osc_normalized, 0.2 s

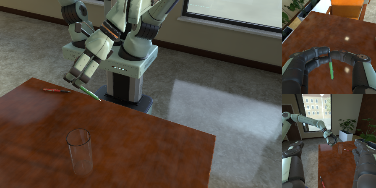R 567 -108 411, 19 98 -9, 98 -20 -9, 152, tips 0 -92 177, 15 90 178, -15 90 178. L 700 226 235, 52 -45 -73, -79 -58 -21, 2, tips 0 14 158, 15 -9 160, -15 -10 160. Camera 1138 612 604, -76 -27 -59, -38 92 6

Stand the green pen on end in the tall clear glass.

[0.000, 0.000, 0.000, 0.000, 0.000, 0.000, -1.00, 0.000, 0.000, 0.000, 0.000, 0.000, 0.000, 0.000, 0.000, 0.000, 0.170, 0.113, 0.137, -0.149, -0.145, 0.090, 1.00, 0.000, 0.000, 0.000, 0.000, 0.000, 0.000, 0.000, 0.000, 0.000]
